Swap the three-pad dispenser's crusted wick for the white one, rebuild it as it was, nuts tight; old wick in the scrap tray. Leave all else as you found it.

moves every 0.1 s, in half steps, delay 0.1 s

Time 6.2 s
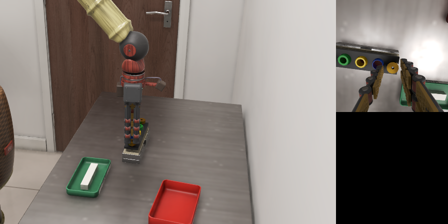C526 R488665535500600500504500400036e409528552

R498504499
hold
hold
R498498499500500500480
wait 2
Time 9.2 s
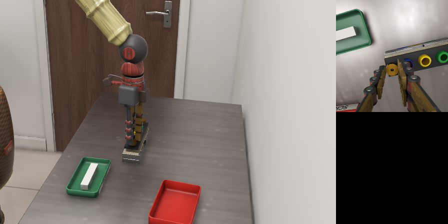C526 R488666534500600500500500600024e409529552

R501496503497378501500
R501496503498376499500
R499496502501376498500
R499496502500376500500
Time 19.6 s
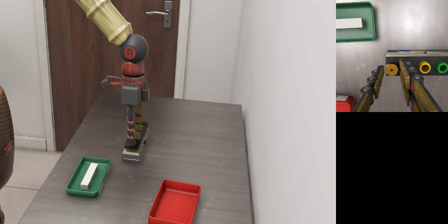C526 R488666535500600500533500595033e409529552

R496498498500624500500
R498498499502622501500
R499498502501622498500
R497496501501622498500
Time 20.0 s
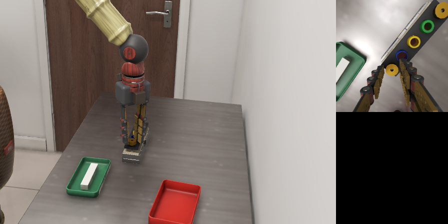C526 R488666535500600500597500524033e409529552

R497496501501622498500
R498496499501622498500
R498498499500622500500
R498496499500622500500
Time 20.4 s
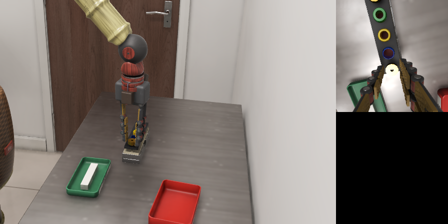C526 R488666535500600500580500440033e409529552

R497496501501624498500
R497496501501624498500
R497498501501614498488
R498498499500572500500
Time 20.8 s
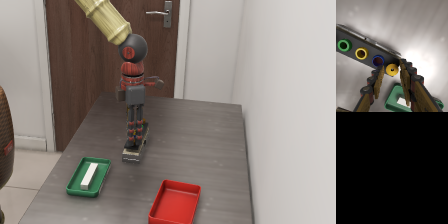C526 R488666535501600500509500400033e408529552

R498498499500528500500
hold
hold
R497496501
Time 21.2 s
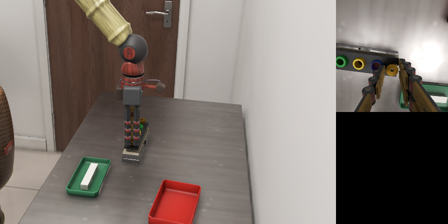C526 R488666535500600500504500400025e409529552

hold
hold
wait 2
R497496501500452500500
R497496501500402500500
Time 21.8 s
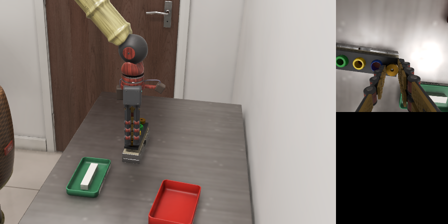C526 R488666535500600500516500401024e408529552

R497496501500378500500
R497496501500378500500
R498496499499378502500
R498496499499378502500
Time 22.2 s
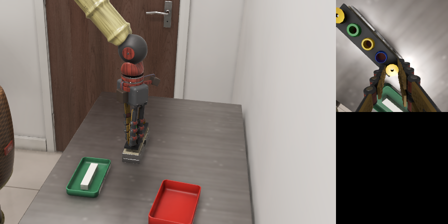C526 R488666535501600500580500440024e408529552

R498496499500376500500
R498496499500376500500
R498496499500378500500
R498496499498378499500
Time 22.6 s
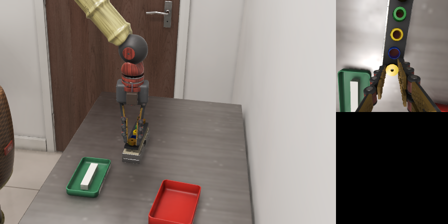C526 R488666535500600500594500535024e409529552

R500496500498378499500
R500496500500376500500
R500496500499376502500
R500496500498378499500
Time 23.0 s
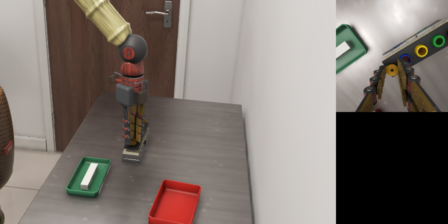C526 R488666534499600500532500595024e409530552

R500496500498378499500
R500496500500378500500
R500496500500378500500
R499496502498378499500
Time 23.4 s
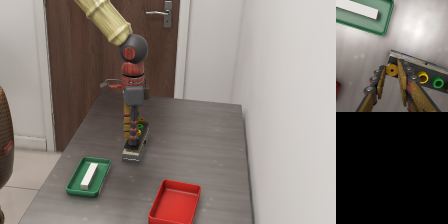C526 R488666534499600500457499590024e409530552

R499496502498376499500
R499496502500376500500
R499496502500378500500
R499496502500378500500
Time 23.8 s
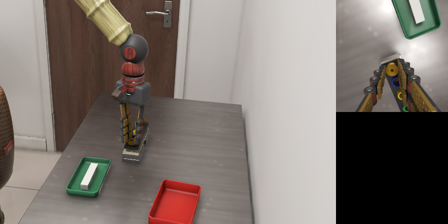C526 R488666534500600500401500513024e409529552

R499496502500376500500
R499496502500376500500
R499496502498378499500
R497496501498386499510
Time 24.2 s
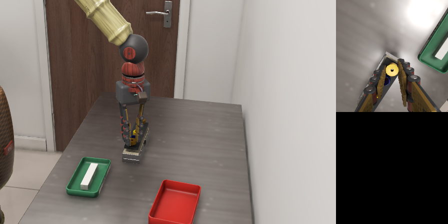C526 R488666534500600500428500431024e409529552

R497496501498426499509
R497496501500470500500
hold
hold
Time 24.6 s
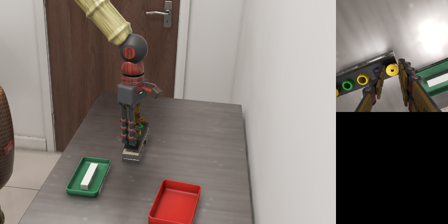C526 R488666535500600500454500411034e408529552

hold
hold
hold
R497496501500550500500
R498496499501600498500
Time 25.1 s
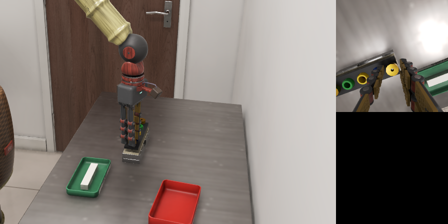C526 R488666535500600500443500418033e408529552

R498496499501622498500
R498498499500622500500
R500498500500622500500
R498498499501622498500
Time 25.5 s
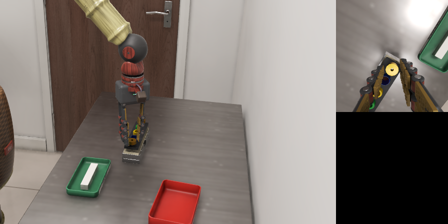C526 R489666535500600499400500491033e409529552

R497496501501622498500
R496496500503624499500
R498496499503624499500
R498496499502622501500
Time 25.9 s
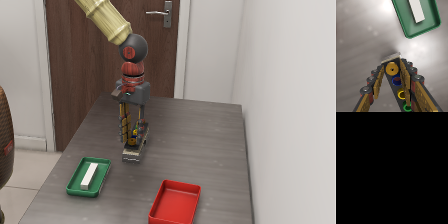C526 R488666535500600500430500572033e408529552

R498496499500622500500
R497498501500622500500
R496498500501622498500
R497496501501624498500
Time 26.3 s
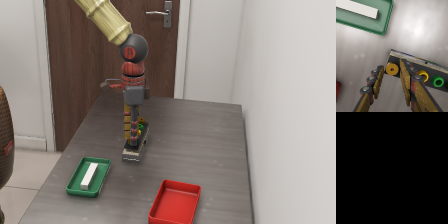C526 R488666535500600500511500599033e408529552

R498496499503624499500
R498496499503622499500
R498498499502622501500
R497496501500622500500
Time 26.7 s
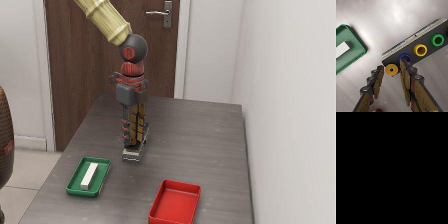C526 R488666534500600500578499563033e408529552

R497496501500622500500
R497496501501624498500
R497498501501624498500
R497498501501622498500
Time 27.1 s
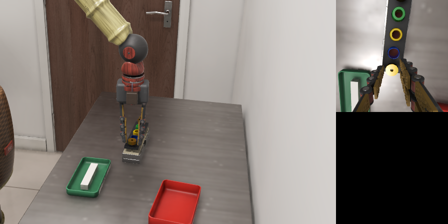C526 R488666535500600500598500479033e408529552

R498496499500622500500
R498496499500622500500
R498496499501622498500
R497498501501614498488
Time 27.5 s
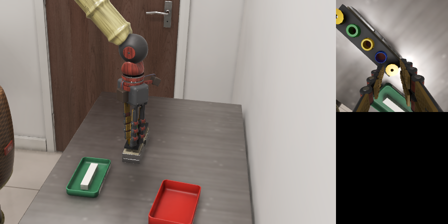C526 R488666535500600500536500407033e408529552

R497496501501574498500
Re521496495
R498496499500506500500
R498498499
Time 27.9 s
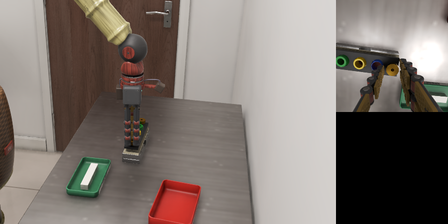C526 R488666535500600500503500400025e408529552

hold
hold
R499498502500498500496
hold
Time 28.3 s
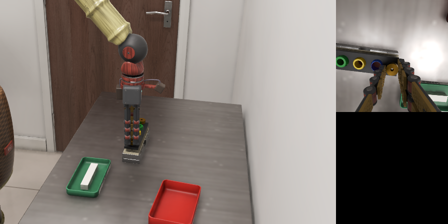C526 R488666535500600500503500400024e409529552

hold
R499498502500452500500
R499498502500402500500
R499498502500378500500
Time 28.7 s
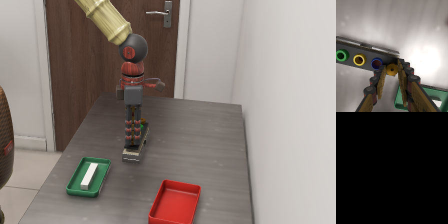C526 R488666535500600500546500411024e409529552

R499498502500376500500
R499498502500376500500
R499498502500376500500
R499498502500376500500
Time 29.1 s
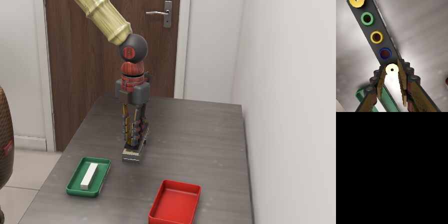C526 R488666534500600500598500479024e409529552

R499498502498374499500
R499498502500374500500
R499498502500376500500
R499498502500376500500
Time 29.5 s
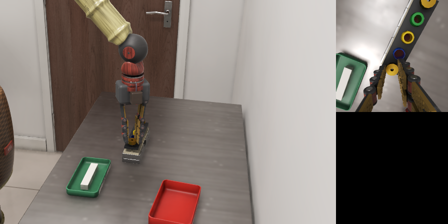C526 R488666534500600500584500554024e409529552

R499498502500376500500
R499498502500376500500
R499498502498376499500
R499498502498376499500
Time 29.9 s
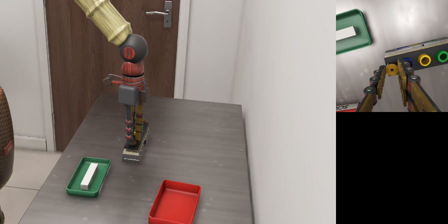C526 R488666534500600500511500599024e408529552

R497498501497376501500
R497498501499374502500
R497498501499376502500
R497498501500378500500
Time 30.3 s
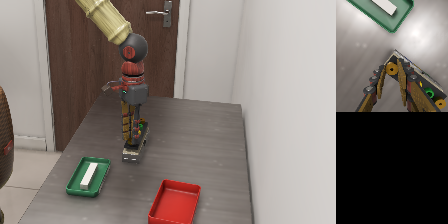C526 R488666535500600500430500571024e409529552

R497498501500376500500
R497498501498376499500
R497498501498378499500
R498498499498378499500
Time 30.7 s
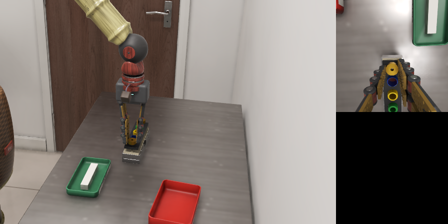C526 R488666535500600500402500479024e408529552

R498498499500376500500
R500498500498376499500
R500498500498386499510
R500498500498426499509
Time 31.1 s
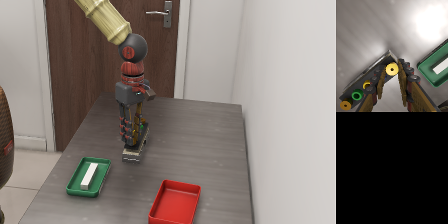C526 R488666535500600500443500418024e408529552

hold
hold
R500498500500500500500
hold
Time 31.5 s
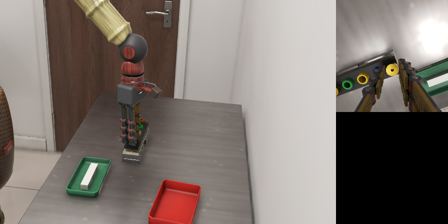C526 R489666535500600500455500411033e408529552

Re514492499
hold
hold
hold
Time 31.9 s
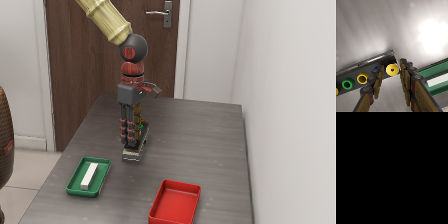C526 R488666535500600500454500411033e409528552

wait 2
R498496499500546500500
R498496499501592498500
R497498501501612498500
R497498501500614500500
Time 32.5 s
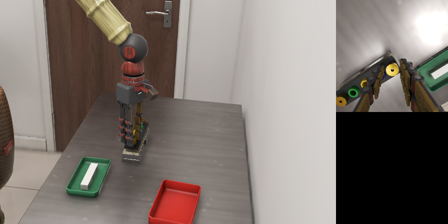C526 R488666535501600500416500445033e409528552

R498496499502614501500
R498496499501614498500
R498496499501614498500
R497496501500614500500
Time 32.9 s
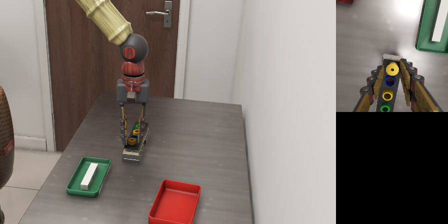C526 R488666535501600500403501525033e409528552

R498496499502614501500
R498498499500612500500
R498498499501612498500
R497498501501614498500
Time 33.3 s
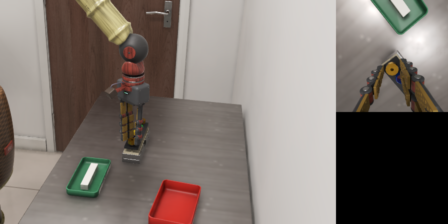C526 R489666535500600500452500587033e409529552

R496496500501614498500
R496496500502614501500
R498498499502614501500
R498498499501614498500
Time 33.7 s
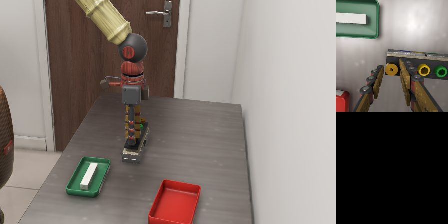C526 R488666535500600500532500595033e409529552

R498498499501614498500
R497496501501614498500
R497496501502612501500
R497496501503612499500
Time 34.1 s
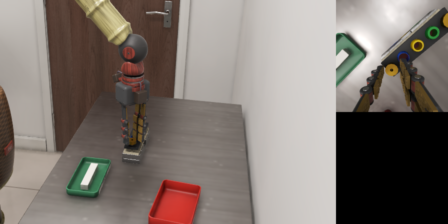C526 R488666535500600500591500542033e409529552

R498498499501614498500
R496498500500606500488
R497498501500568500500
hold
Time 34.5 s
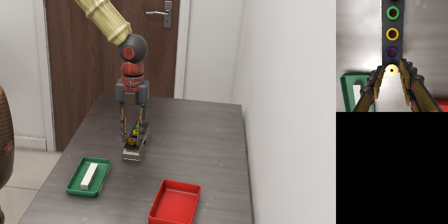C526 R488666535500600500597500477033e409529552

R498496499500504500500
hold
hold
hold
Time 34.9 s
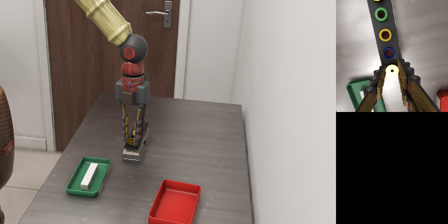C526 R488666535500600500596500472024e409529552

R498496499501500498496
hold
R498496499500500500500
hold
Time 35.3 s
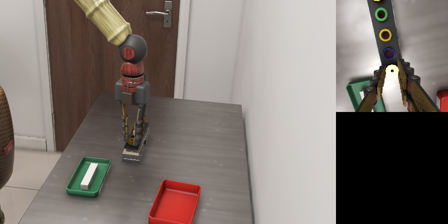C526 R488666535500600500596500472024e409529552

hold
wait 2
R498496499500454500500
R498496499498410499500
R498496499498388499500
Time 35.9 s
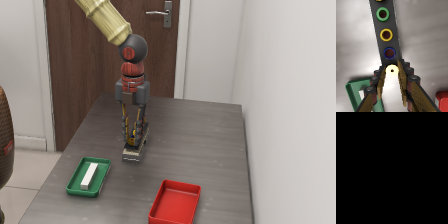C526 R488666535500600500600500493024e409529552

R498496499498386499500
R500496500500386500500
R500496500499388502500
R500496500497388501500
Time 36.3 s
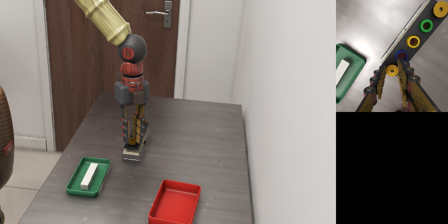C526 R488666535500600501566500575024e409529552

R500496500498386499500
R500496500498386499500
R502496501498386499500
R502496501498386499500
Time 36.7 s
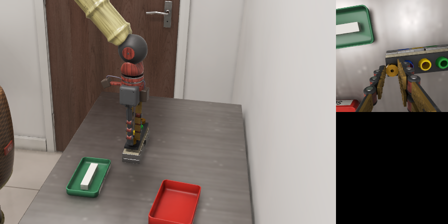C526 R488666534500600500501500600024e409529552

R501496503498386499500
R501496503498388499500
R499496502498388499500
R499496502500386500500
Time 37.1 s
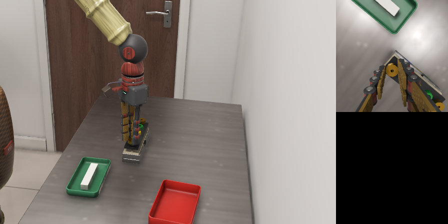C526 R488666534500600500421500561024e409529552

R499496502500386500500
R499496502500386500500
R498496504498386499500
R498496504498386499500
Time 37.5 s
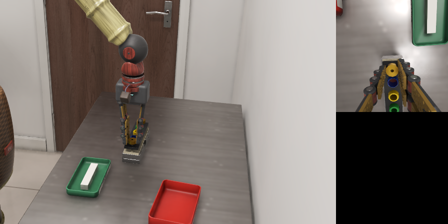C526 R488666534500600500401500483024e409529552

R498496504500388500500
R496496503499388502500
R496496503500394500500
R496494503500432500500
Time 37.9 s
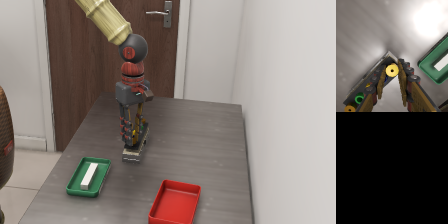C526 R488666534500600499436500423024e408529552

R497492501500474500500
R497492501
R497492501
hold
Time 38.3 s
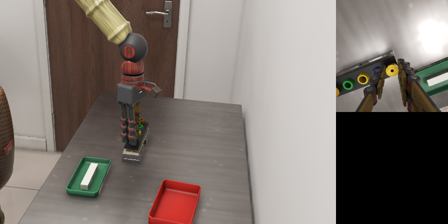C526 R488665535501600500453500412024e408528552

hold
hold
R498488499
R500478500
R502466496500510500500
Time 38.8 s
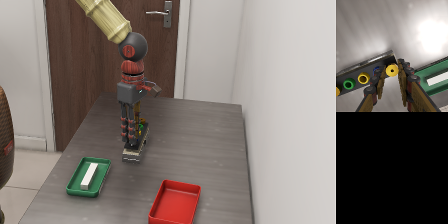C526 R489663535501600500453500412024e407528552

R506460494500522500500
R512460491500544500500
R513466489500566500500
R517478486500586500500
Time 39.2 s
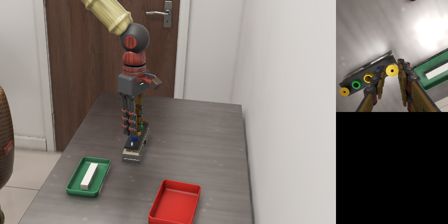C526 R491656533500600499429500430024e406526552

R517488486501600498500
R517494486501606498500
R517496486501608498500
R519494485500608500500
